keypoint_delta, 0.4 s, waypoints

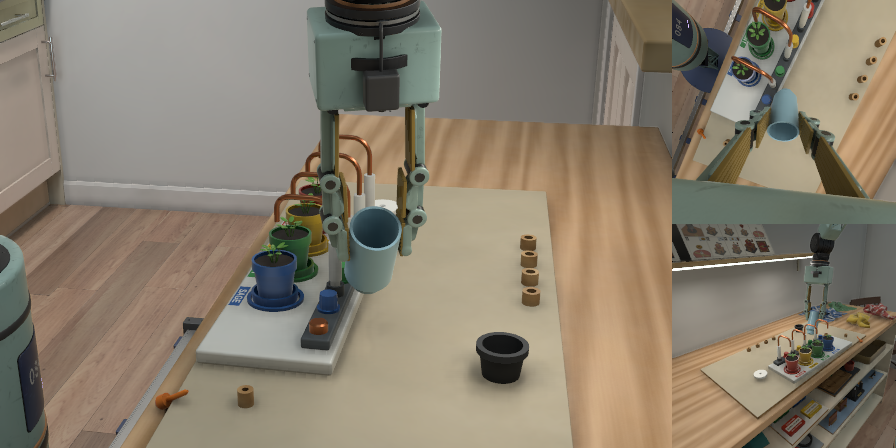R 37 404 987, 1 99 17, 99 -4 12, 53. Base. Camera 1412, 0 37 93, 100 1 0

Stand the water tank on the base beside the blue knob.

R468475529514500423497503424 B500500500
